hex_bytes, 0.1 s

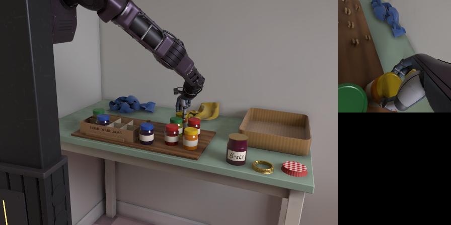R 70 430 1333, 0 100 0, -30 0 95, 45, tips 13 9 105, 20 67 105, 5 67 105, -8 33 52, -18 33 47. Base. Camera 1315, 1 30 95, 100 -3 0

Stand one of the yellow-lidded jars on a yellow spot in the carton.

84D81D7688127EF8019EF8008008008008008008008008008017FF7EB800800800800800800
